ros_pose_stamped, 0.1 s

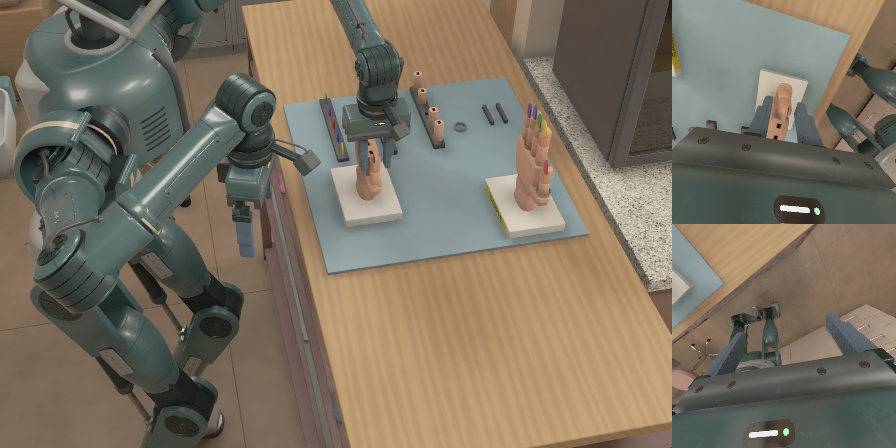R 353 -298 1219, 0 0 -100, 0 -100 0, 110. L 485 55 1038, 0 0 -100, -94 -35 0, 32. Base. Camera 619 -1283 2215, -11 70 -70, 99 15 0
right_pose: {position: {x: 0.3525, y: -0.2983, z: 1.2188}, orientation: {x: 1.000, y: 0.000, z: 0.002, w: 0.001}}
right_gripper: {position: 0.1100}
left_pose: {position: {x: 0.4848, y: 0.0551, z: 1.0376}, orientation: {x: -0.822, y: 0.569, z: 0.001, w: 0.002}}
left_gripper: {position: 0.0317}
base: {forward: 0.0000, left: 0.0000, turn_left: 0.000}

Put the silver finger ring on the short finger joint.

left_pose: {position: {x: 0.4847, y: 0.0550, z: 1.0392}, orientation: {x: -0.822, y: 0.569, z: 0.001, w: 0.002}}
base: {forward: -0.0001, left: 0.0000, turn_left: 0.000}
